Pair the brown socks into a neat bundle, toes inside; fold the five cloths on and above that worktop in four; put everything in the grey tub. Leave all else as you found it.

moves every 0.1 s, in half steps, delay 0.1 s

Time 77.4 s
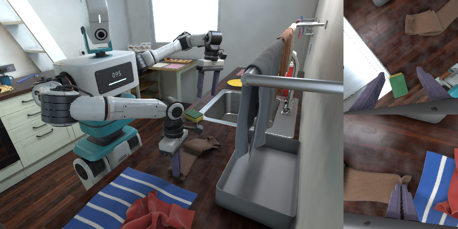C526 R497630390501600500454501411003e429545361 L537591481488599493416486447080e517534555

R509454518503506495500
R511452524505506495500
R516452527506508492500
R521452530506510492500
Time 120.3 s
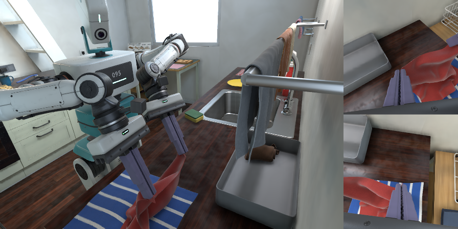C526 R481590332535591478447500415002e384539347 L503590370536577448418500443002e503528474

R503448520499498496500 L503448520
R508446523497498497500 L508446523
R514444527497498497500 L513444525
R517440533498498494500 L517442531
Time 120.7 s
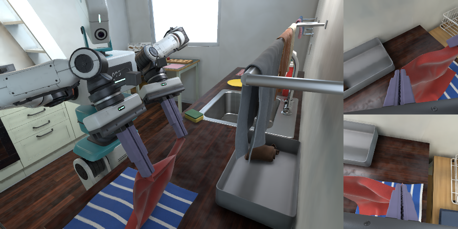C526 R482578337538590477448500414002e383535348 L504578374536577447418500443002e504522480

R518442536498498494500 L520442536
R519446540497498497500 L521448540
R522452544497498497500 L524454541
R522464544499498496500 L524466543e512480544
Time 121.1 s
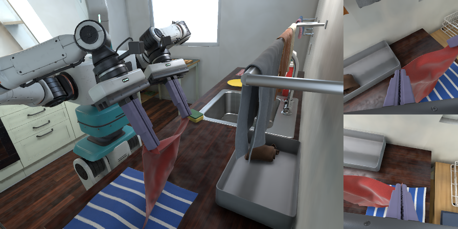C526 R486566346541588476450500414002e387530350 L508566383536577447418500443002e507517488

R522478544498496494500 L524478541
R524490541e517482510 L526490541
R526496541499498498500 L528496540500498500500
R528500542499498498500 L530500541
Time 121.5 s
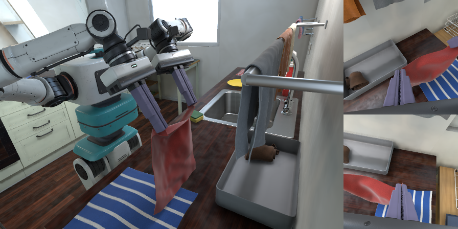C526 R491562355544586475451500413002e392525352 L513561392537577447418500443002e510514498

R531500543499498498500 L532500541502498501500
R534500540499496498500 L534502540502496501500
R536500540499496496500 L538502539
R540500541 L542502540502498501500
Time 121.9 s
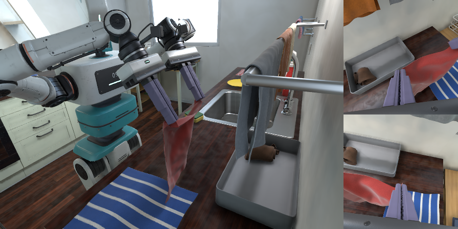C526 R498561365546586476453500412002e399523354 L520561401537577448419500441002e514515507

R545500542499498498500 L545500542502498501500
R547500541499498498500 L545500542
R549500541499498496500 L547500541500496500500
R551500542499496496500 L551500542e507508542
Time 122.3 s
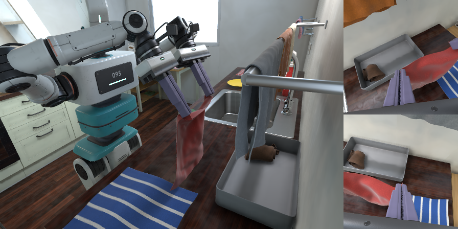C526 R508561374547585476454500411002e408521358 L530561410537578449420500440002e517518517

R553498541 L553500541502498501500e505508542
R555498543498498499500 L555498543502498501500
R555500543497498497500e550488538 L555500543
R554502539499498496500 L553502541500498500500
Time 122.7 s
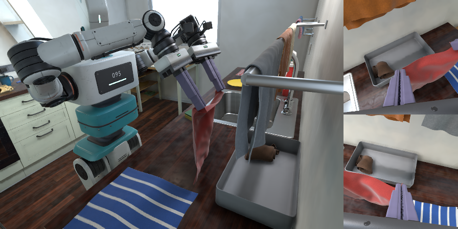C526 R520561383549584475455500410002e420519365 L542561420538579451421500439002e519520526

R549500536 L547500537500496500500
R539500529499498498500 L539498529
R529498521 L531500521502498499500
R515498510499498498500 L515500510
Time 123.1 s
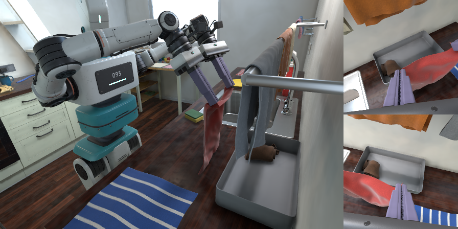C526 R530561391550583475456500410002e429518373 L552561428538579452422500438002e520524533

hold
L500500500
hold
hold
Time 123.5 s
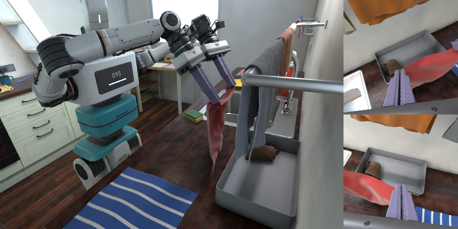C526 R531561391551583476457500410002e431518374 L553561428539579452422500437002e520524534

hold
R500500500
hold
hold
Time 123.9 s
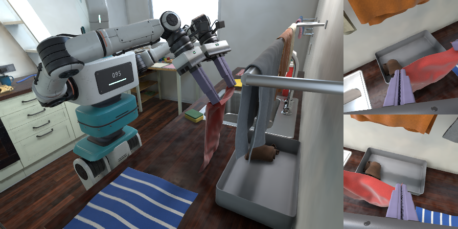C526 R531561391551583476457500410002e431518374 L553561428539579452422500437002e520524534

hold
hold
hold
hold
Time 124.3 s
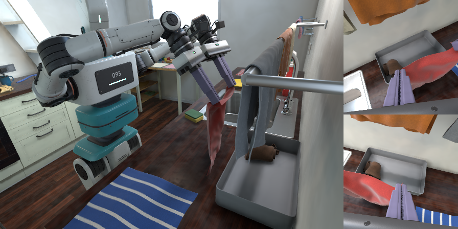C526 R531561392551583476457500410002e431518374 L553561428539579452422500437002e520524534

hold
hold
hold
hold
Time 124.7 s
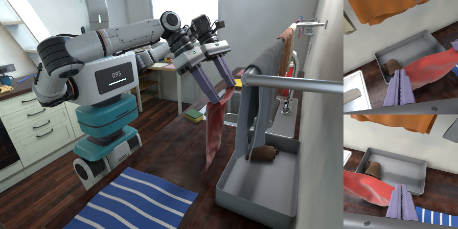C526 R531561392551583476457500410002e431518374 L553561428539579452422500437002e520524534

hold
hold
hold
hold
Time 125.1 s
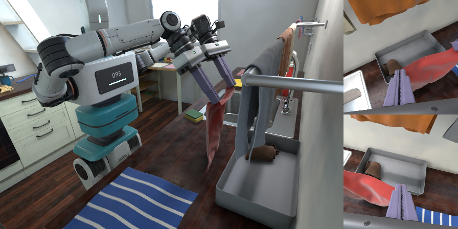C526 R531561392551583476457500410002e431518374 L553561428539579452422500437002e520524534

hold
hold
hold
hold
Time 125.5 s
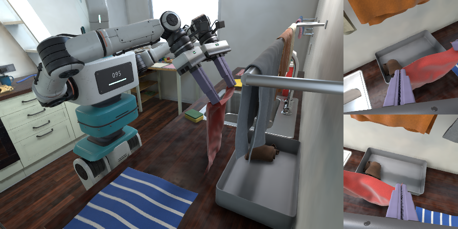C526 R531561392551583476457500410002e431518374 L553561428539579452422500437002e520524534

hold
hold
hold
hold
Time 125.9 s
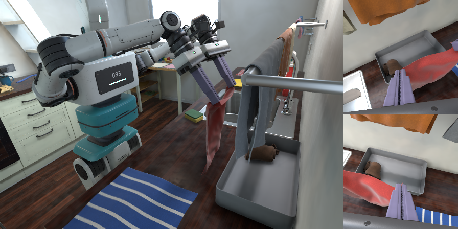C526 R531561392551583476457500410002e431518374 L553561428539579452422500437002e520524534

hold
hold
hold
hold
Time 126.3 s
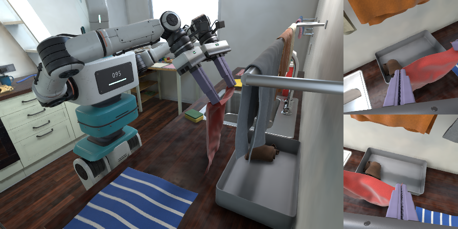C526 R531561392551583476457500410002e431518374 L553561428539579452422500437002e520524534

hold
hold
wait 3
R500502500 L500502500
R500510500 L500510500
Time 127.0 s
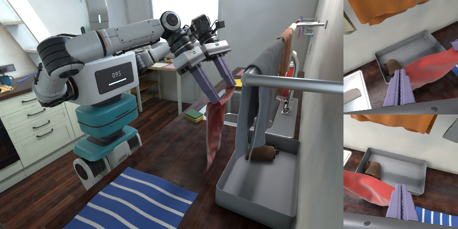C526 R531561392551583476457500410002e431518374 L553561428539579452422500437002e520524534

R499520498 L500518500
R499526498 L500524500
R498528501501500502500 L499528502
R488526508503500503500 L488526510502500501500
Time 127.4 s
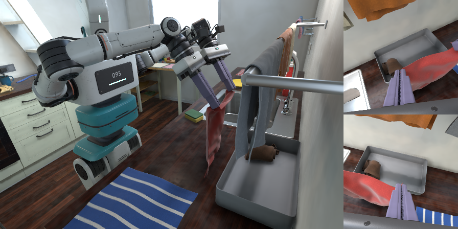C526 R531565391551583476457500410002e431520373 L553565428539579452422500437002e521526534

R475522515504502507500 L478522517505500505500
R466520520505502509500 L467520522506500507500
R463520525505502509500 L463520523505500505500
R465522522504500507500 L464522520505500505500e495494514
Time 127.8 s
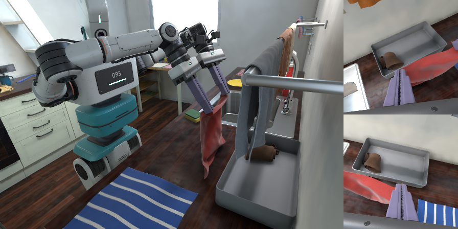C526 R525571395546586477456500410002e430521372 L547571432536581455422500437002e521527536

R470524519504500507500 L470526519505500505500
R471528516505502509500 L471528516505500505500
R474532518505502509500 L474532518506500507500
R474532518505502509500 L474532518506500507500
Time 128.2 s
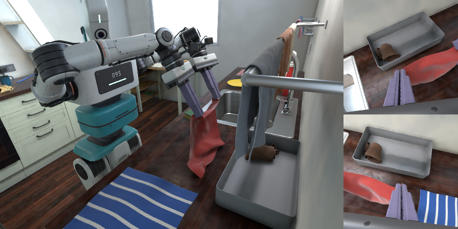C526 R518576399541589479455500411002e429521370 L541577436534584458422500437002e520527539

R473532516505502509500 L473532516505502505500
R473532516504502507500 L473530516507500504500
R476532517504500507500 L473530516507500504500
R475532515505500509500 L473532516505500505500
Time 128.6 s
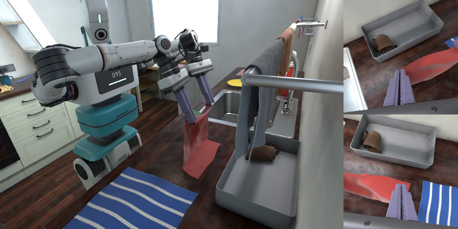C526 R512584403535592482453500412002e429523369 L535583440531587462422500437002e521528540

R473532516505502509500 L476532517505500505500
R474532518504502507500e499502498 L475532515505500505500
R475530515504502507500 L473532516505500505500
R475530515505502509500 L475530515505500505500
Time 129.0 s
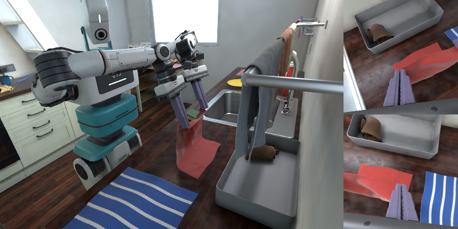C526 R507591406529594484452500412002e429525369 L529591443528590466422500438002e521530541

R475532515505502509500 L475530515505500505500
R477530515504502507500 L477530515505500505500
R478526512504500505500 L481526514505500505500
R484522509504500505500 L484520511
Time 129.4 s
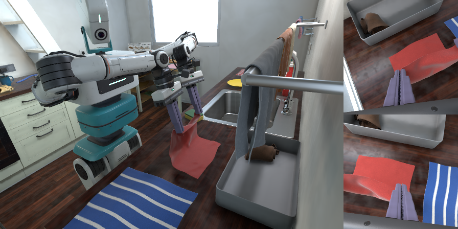C526 R501597409524596487451500413002e430527368 L524597447525592469422500438002e522532541

R489516507 L488516508502500501500
R495508504 L493510504
R499502502501500502500 L498502501501500502500
Le498494499
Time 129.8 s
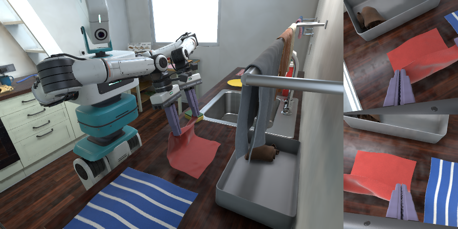C526 R499600411522597488451500413002e430528367 L521600448524593471422500438002e522532541

R500500500 L500500500
hold
hold
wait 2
R507502494500502500500 L505502495499500498500
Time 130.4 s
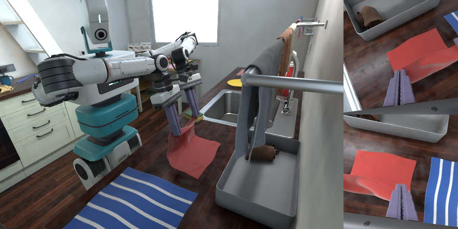C526 R499600411521597488451500413002e430529368 L521600448523593471422500438002e522532541

R511506489 L511506489498500499500
R519510485500502500500 L515510486497500497500
R522512483499504498500 L518512483495502497500
R524516481499506498500 L519516480495502497500
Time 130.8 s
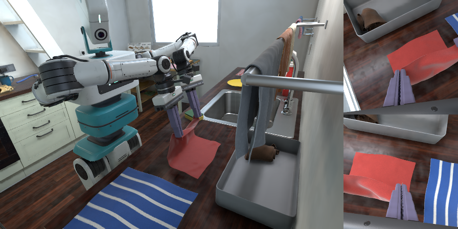C526 R502602408521597488450500414002e431530368 L523601446525592470422500438002e522533540

R528520480 L521518480495500495500
R528524480500504500500 L521522480495500495500
R524524481500506500500 L521524480495502497500
R522526482 L517528481495502497500
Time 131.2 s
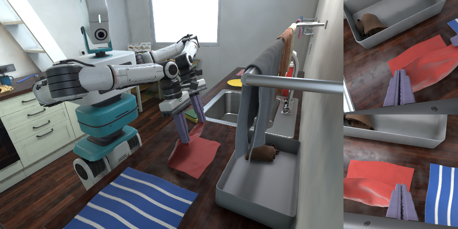C526 R507606404520597487446500416002e434533369 L528605441527590466421500438002e523535538

R522530482499504498500 L518528483495500495500
R522532482499504498500 L518530483495500495500
R520530484500504500500 L516530483495502497500
R520530484500504500500 L515532486
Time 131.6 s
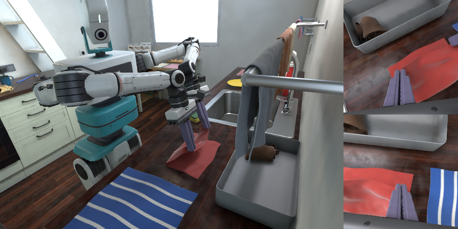C526 R512612400520597486444500417002e436537369 L532612437529588463421500439002e525539535

R520532484 L517532485495500497500e503510489
R519534485499504498500 L515532486e504512491
R517534485 L513532486497502497500e505520486
R515534488500504500500 L511536489497502497500e504518491
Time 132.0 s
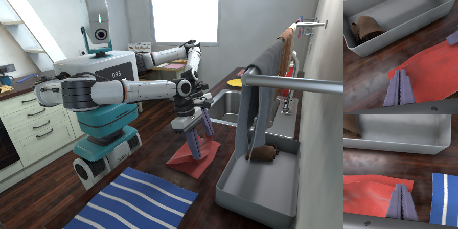C526 R517620397520597485441500419002e439542371 L536619434530587460420500439002e526542533

R514536490 L510536491
R511534493 L508532492498500499500
R509530493499502498500 L508528492498500499500
R505524495 L505526496
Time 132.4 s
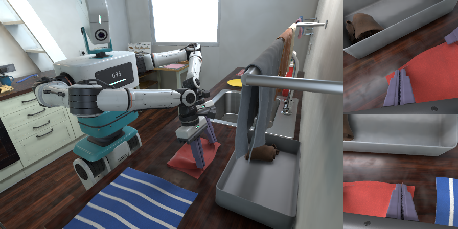C526 R520627394519597485440500420002e441546372 L538627432531585458420500440002e527546531

R503520497 L501520498
L499512498
L500504500
R500500500
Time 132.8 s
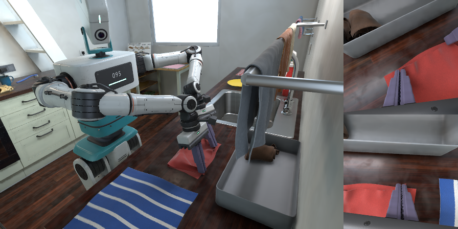C526 R521632393520597485439500421002e441549372 L539631431532585458420500440002e527549530

hold
hold
R500500500501500502511 L501502502500500500511
hold
hold
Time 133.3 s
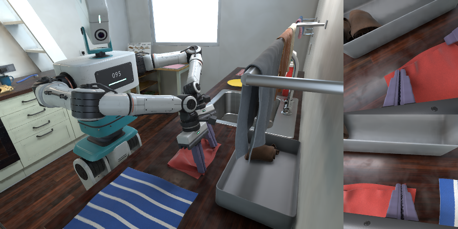C526 R520631393519597485439500421002e441549372 L539631431532585457420500440002e527549530

L500502500
hold
hold
R502500499500500500507 L500502500500500500507
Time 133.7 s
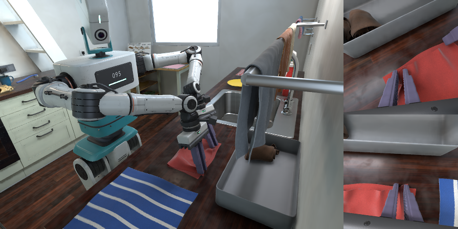C526 R520631393519597485439500421013e442549372 L539631431532585457420500440013e527549530

R499500498 L502502501
R498500499500500500507 L505502503500500500507
R496500495 L505502505
R496500493500500500506 L507502504501500502507
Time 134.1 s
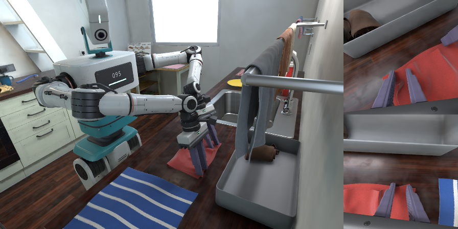C526 R520631393519597485439500421027e441549372 L539631431532585457420500440026e527549530

R495500491 L508502506
R496500493 L508502506
R496502493 L508502506
R496502493 L508502506
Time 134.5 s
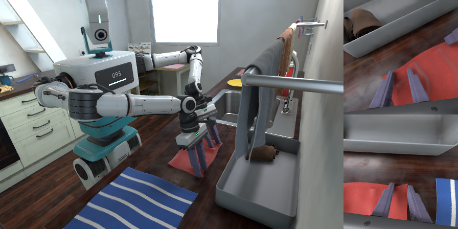C526 R519631392519597485439500421033e440549371 L540631432531585457420500440033e527549531

R496500495 L507502504
R497500497e495490497 L507502504
R497500497
hold
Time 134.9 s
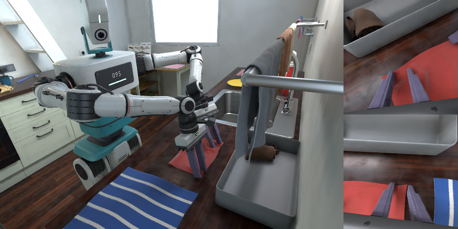C526 R518632391519597485439500420033e439548370 L542631433531585457420500440033e527549533

hold
hold
hold
R499486498 L498486501
R499470496 L496470501
